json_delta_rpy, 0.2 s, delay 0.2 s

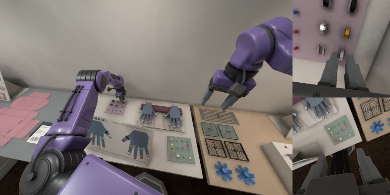R 446 -111 420, -1 0 -100, 0 -100 0, 60. L 579 462 49, 0 0 -100, 96 27 0, 18. Base. Camera 124 32 704, 63 27 -73, 40 -92 0

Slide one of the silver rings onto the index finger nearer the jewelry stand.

{"left": {"position": {"x": 0.3, "y": 0.1, "z": -0.7}}}
